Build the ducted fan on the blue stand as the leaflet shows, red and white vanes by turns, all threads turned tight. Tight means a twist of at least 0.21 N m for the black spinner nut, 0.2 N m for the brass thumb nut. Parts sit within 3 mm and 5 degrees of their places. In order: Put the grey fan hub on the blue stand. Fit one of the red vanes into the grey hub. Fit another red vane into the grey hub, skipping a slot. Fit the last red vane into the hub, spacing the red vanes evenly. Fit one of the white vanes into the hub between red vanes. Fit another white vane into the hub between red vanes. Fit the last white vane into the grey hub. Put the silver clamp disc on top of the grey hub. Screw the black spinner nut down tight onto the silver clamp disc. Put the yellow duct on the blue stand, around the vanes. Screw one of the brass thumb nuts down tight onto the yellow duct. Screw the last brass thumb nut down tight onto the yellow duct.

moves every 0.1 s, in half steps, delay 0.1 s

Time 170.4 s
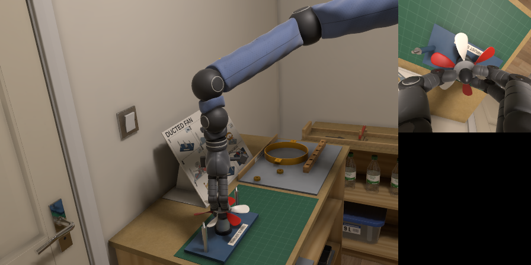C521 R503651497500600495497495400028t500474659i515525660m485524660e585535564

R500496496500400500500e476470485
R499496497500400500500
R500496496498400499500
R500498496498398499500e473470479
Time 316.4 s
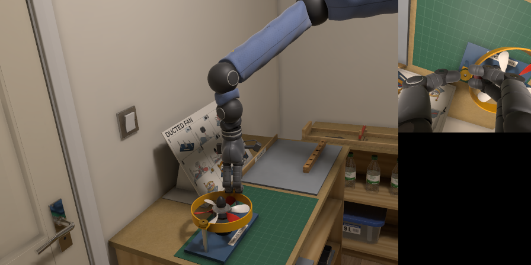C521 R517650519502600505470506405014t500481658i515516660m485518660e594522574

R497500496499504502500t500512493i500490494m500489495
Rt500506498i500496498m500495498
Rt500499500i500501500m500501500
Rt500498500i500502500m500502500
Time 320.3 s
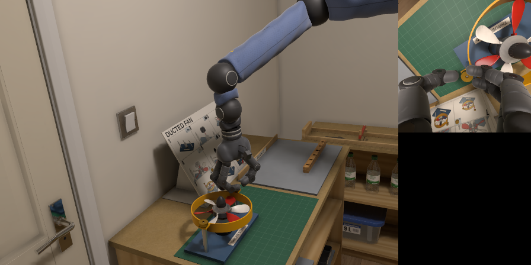C521 R518651519504600502410505457026t500475658i515519658m485529661e594522575

Ri500512503
Ri500501501m500498500
Ri500496500
hold
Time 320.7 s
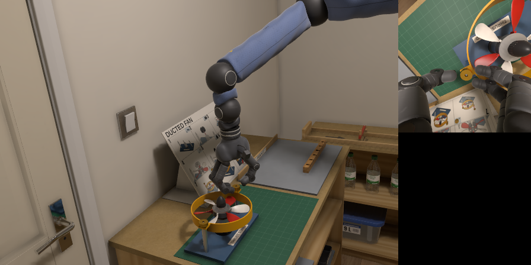C521 R517651519505600502410505457032t500473659i515529660m485526660e594522574

hold
hold
hold
R502482496
R502464496t500495500i500505500m500504500
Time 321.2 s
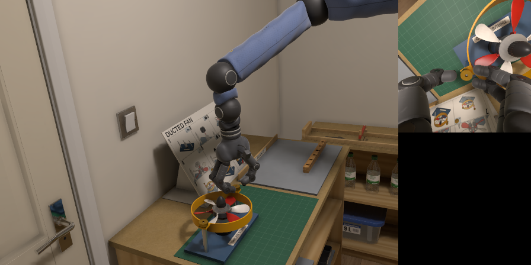C521 R517651519505600502410505457031t500473659i515526660m485526660e594522574

R505436496502500505500t500490503i500513507m500513506e513462514
R513416493506500514500t500486511i500516516m500516515
R529404488510500532500t500477517i500524516m500524516
R546406481515500546500t500475513i500525510m500525510
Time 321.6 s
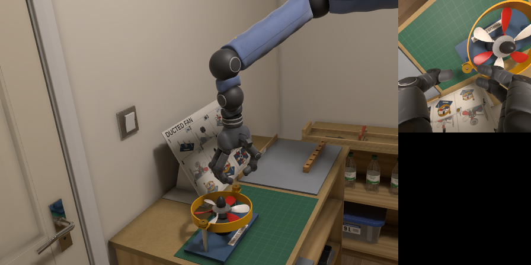C521 R518639519499600504410501457052t500463663i515538668m485538668e598515578

R565412475518498557500t500478506i500521503m500520503
R579422469518498561500e594478549
R586436466517498558500m500505500e569472536
R579446465516498551500t500498499e544488520
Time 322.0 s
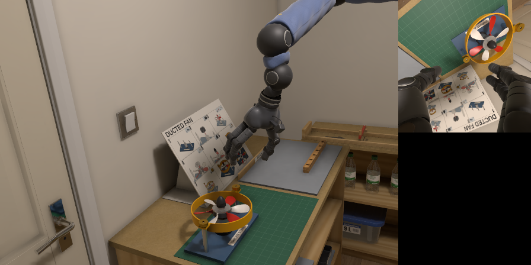C521 R532619514457589517417468454107t500435677i515565678m485564678e619506590

R563462470512500538500e526508511
R541472481507500522500t500499500e517504507
R523486490504500509500
R510494494
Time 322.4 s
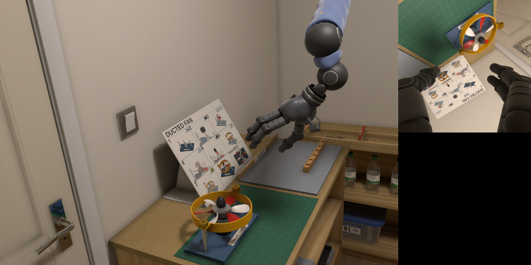C521 R543611510438575522426453451109t500434676i515566678m485565678e621506590

hold
hold
hold
hold
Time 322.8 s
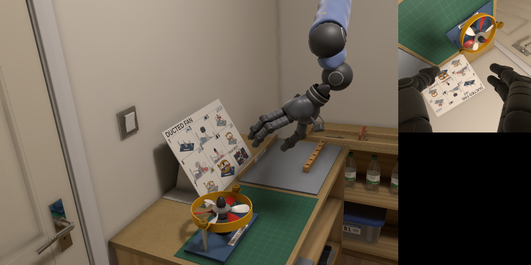C521 R544611510437574523427453451110t500433676i515566678m485565678e620505590

hold
R502498492
hold
hold
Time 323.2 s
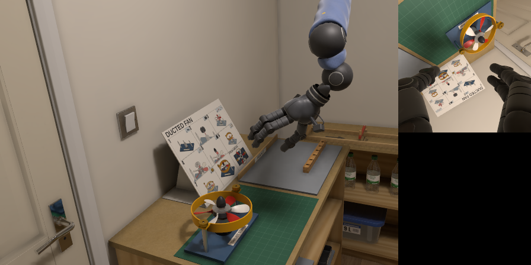C521 R544611510437574523427453451110t500433676i515566678m485565678e619505590

hold
hold
hold
hold
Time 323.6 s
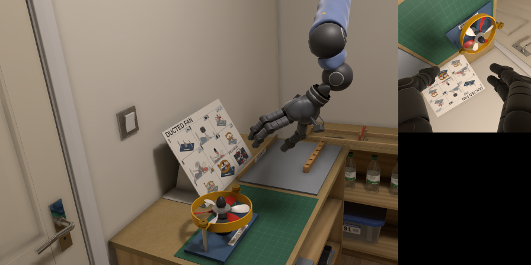C521 R544611510437574523427453451110t500433676i515566678m485565678e619505590

hold
hold
hold
hold
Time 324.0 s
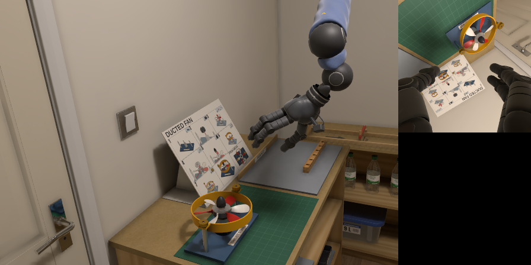C521 R544611510437574523427453451110t500433676i515566678m485565678e619505590

done
